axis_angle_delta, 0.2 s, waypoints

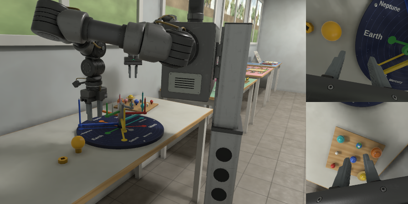R 480 -401 232, 0 0 -100, 87 49 0, 26. L 423 158 142, 0 0 -100, -22 -98 0, 48. Base. Camera -93 995 469, 29 -92 -26, -95 -30 3

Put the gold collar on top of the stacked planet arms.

right position: 0.0 0.0 0.0
left position: 1.7 6.2 -2.0; rotation: 0.00 -0.02 1.00 0.9
base: 0.0 0.0 0.0
